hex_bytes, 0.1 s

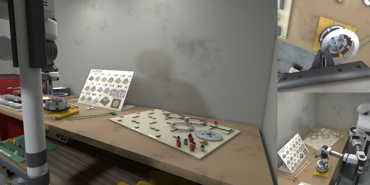R -518 168 1000, 0 100 -1, 99 0 14, 13. Base. Camera 299, 1 14 99, 100 -4 0

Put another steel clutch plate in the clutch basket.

7F5801810800800800F01800800800
